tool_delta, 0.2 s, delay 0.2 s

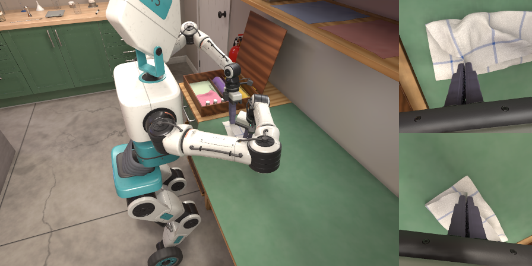R 201 757 796, -7 98 19, -89 -14 43, 2. L 159 759 963, 6 98 -17, 25 -18 -95, 3. Base. Camera 812, -1 66 75, 100 1 0

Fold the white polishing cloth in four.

R509504517499500500499 L490498515500499501498 B500500500
